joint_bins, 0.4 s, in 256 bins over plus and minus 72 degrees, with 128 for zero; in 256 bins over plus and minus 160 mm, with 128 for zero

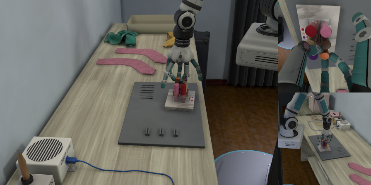R joints -34 21 133 -1 22 72, 382 218 887, 5 3 -100, 79 -61 2, 20, tips 0 -17 145, 89 -29 145, 11 15 146, -10 15 146, -89 -29 145. Torso joints 704. Camera 0 1263 1435, 42 -77 -48, -89 -46 -3

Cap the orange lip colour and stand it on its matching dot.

128 128 128 128 129 128 41 128 127 128 128 128 128 128 128 128 128 129 128 128 128 128 128
